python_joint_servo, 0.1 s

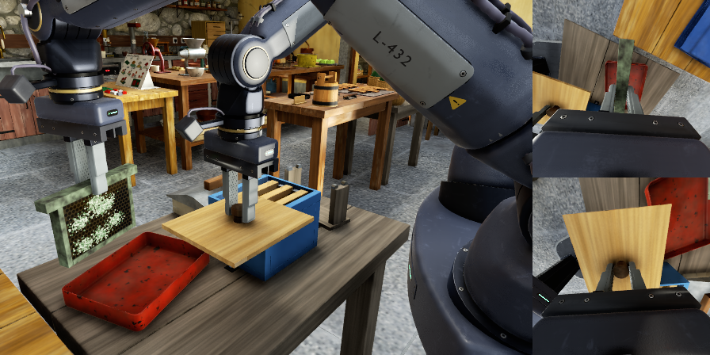R joints -28 53 14 86 -32 59 -11, 439 81 192, 0 0 -100, 94 -33 0, 27. L joints -2 52 8 56 -27 77 -77, 622 188 246, 0 -1 -100, 100 -2 0, 19. Torso joints 550. Base. Camera 213 568 452, 33 -87 -36, -93 -36 2
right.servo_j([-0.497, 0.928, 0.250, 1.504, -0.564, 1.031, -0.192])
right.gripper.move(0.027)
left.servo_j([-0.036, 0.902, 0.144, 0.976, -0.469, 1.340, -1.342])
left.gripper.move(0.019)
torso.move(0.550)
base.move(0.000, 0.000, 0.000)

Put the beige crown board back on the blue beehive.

right.servo_j([-0.404, 0.831, 0.262, 1.576, -0.570, 1.041, -0.262])
right.gripper.move(0.000)
left.gripper.move(0.000)
